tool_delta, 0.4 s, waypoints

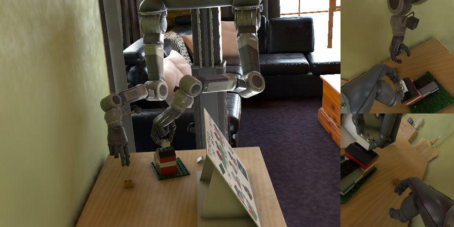R -237 713 1562, 0 100 0, 23 0 -97, 44, tips 15 17 124, 24 76 125, 7 77 125, -10 40 67, -22 39 60. L -70 636 1549, 0 100 1, 97 0 24, 26, tips 15 -26 124, 23 -67 125, 7 -67 125, -10 -42 56, -22 -42 51. Base. Camera 777, -2 32 95, 100 8 0

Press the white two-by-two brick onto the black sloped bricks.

R500500500500500500501t500500500i500499500m500500500r500500500l500500500 L499500505500500500485t503468488i498516495m499516493r500500500l500500500 B500500500
